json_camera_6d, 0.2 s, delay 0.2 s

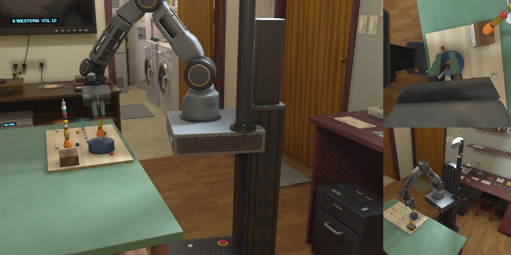R -328 -48 1405, 23 90 -38, -94 10 -32, 13. Base. Camera 516, 0 -96 -29
{"arm": {"position": [-0.328, -0.048, 1.405], "rotation": [0.253, -0.429, -0.867, -0.941, 0.101, -0.324], "gripper": 0.013}, "base": [0.000, 0.000, 0.000]}

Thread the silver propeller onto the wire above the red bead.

{"arm": {"position": [-0.328, -0.049, 1.407], "rotation": [0.252, -0.432, -0.866, -0.941, 0.099, -0.324], "gripper": 0.027}, "base": [0.000, 0.000, 0.000]}
